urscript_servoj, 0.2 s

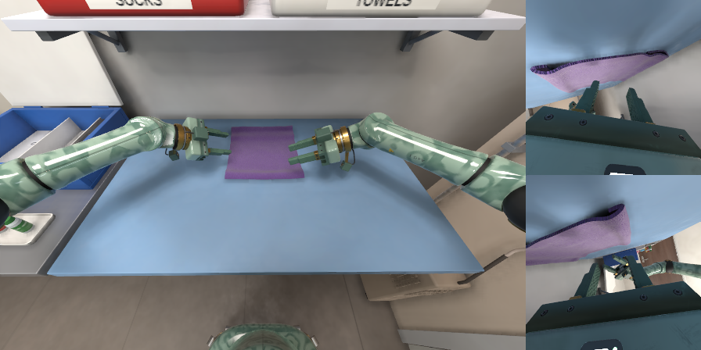R joints 83 45 -78 87 148 -55 126, 589 -90 870, 8 90 -43, -99 10 4, 50. L joints 82 48 -77 93 110 -36 126, 644 120 864, 44 -74 -51, 87 19 46, 50. Torso joints 201. Base. Head 0 50. Camera 206 0 1229, 64 0 -77, 0 -100 0
servoj([1.4410, 0.7840, -1.3588, 1.5123, 2.5884, -0.9670, 2.1970]) # right
rq_move(139) # right
servoj([1.4317, 0.8316, -1.3428, 1.6241, 1.9164, -0.6304, 2.2025]) # left
rq_move(140) # left
set_torso([0.201])
set_base([0.000, 0.000, 0.0000])
set_head([-0.0006, 0.8727])

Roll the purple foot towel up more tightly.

servoj([1.4353, 0.7813, -1.3585, 1.5065, 2.5900, -0.9682, 2.1913]) # right
servoj([1.4294, 0.8135, -1.3462, 1.5835, 2.1530, -0.7416, 2.1972]) # left
set_torso([0.203])
